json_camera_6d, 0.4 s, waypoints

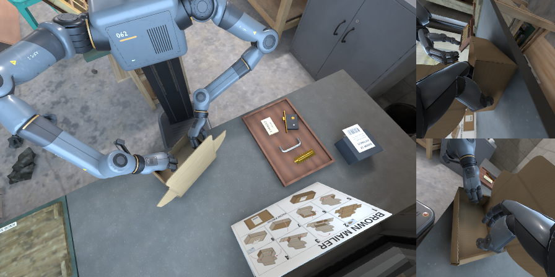R -177 105 786, 6 37 93, 96 -27 4, 40, tips 17 19 123, 26 75 125, 6 75 124, -15 76 121. L -25 32 906, 44 76 48, 71 -62 33, 14, tips 17 -26 124, 24 -54 125, 6 -60 124, -13 -55 121. Base. Camera 1690, -7 -38 -92
{"right": {"position": [-0.177, 0.105, 0.786], "rotation": [-0.265, -0.889, 0.373, 0.962, -0.269, 0.044], "gripper": 0.040, "thumb": [0.017, 0.019, 0.123], "index": [0.026, 0.075, 0.125], "middle": [0.006, 0.075, 0.124], "ring": [-0.015, 0.076, 0.121]}, "left": {"position": [-0.025, 0.032, 0.906], "rotation": [-0.547, -0.205, 0.812, 0.715, -0.619, 0.326], "gripper": 0.014, "thumb": [0.017, -0.026, 0.124], "index": [0.024, -0.054, 0.125], "middle": [0.006, -0.060, 0.124], "ring": [-0.013, -0.055, 0.121]}, "base": [0.000, 0.000, 0.000]}

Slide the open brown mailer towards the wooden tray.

{"right": {"position": [-0.177, 0.106, 0.787], "rotation": [-0.266, -0.889, 0.373, 0.962, -0.269, 0.044], "gripper": 0.040, "thumb": [0.017, 0.018, 0.123], "index": [0.026, 0.074, 0.125], "middle": [0.006, 0.075, 0.124], "ring": [-0.016, 0.076, 0.121]}, "left": {"position": [-0.025, 0.032, 0.907], "rotation": [-0.548, -0.205, 0.811, 0.714, -0.620, 0.325], "gripper": 0.000, "thumb": [0.019, -0.053, 0.116], "index": [0.023, -0.042, 0.119], "middle": [0.006, -0.053, 0.122], "ring": [-0.013, -0.050, 0.120]}, "base": [0.000, 0.000, 0.001]}
